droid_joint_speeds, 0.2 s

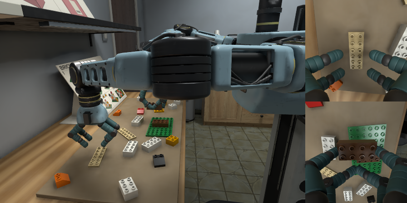R joints 108 18 -105 98 -74 80 77, 430 -15 892, -1 -1 -100, -100 2 1, 56, tips 18 -34 130, 19 38 131, -19 5 124, -19 -4 123. L joints 97 40 -103 78 -83 83 -133, 560 233 853, 0 0 -100, -99 -17 0, 38, tips 19 27 111, 19 -27 112, -19 -27 112, -19 27 112. Torso joints 599. Base. Camera 285 691 1157, 19 -93 -32, -98 -19 -4

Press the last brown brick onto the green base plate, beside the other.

[-0.10, -0.68, -0.02, -0.34, 0.02, -0.13, 0.18, 0.64, 0.000, 0.000, 0.000, 0.000, 0.000, 0.000, 0.000, 0.005, 0.005, 0.000, 0.000, 0.000, -0.01, 0.00, 0.00, 0.00, 0.00, -0.01, 0.00, 0.66, 0.000, 0.000, 0.000, 0.000, 0.000, 0.000, 0.000, 0.000, 0.000, 0.000, 0.000, 0.000, 0.003, 0.000, 0.000, 0.00]
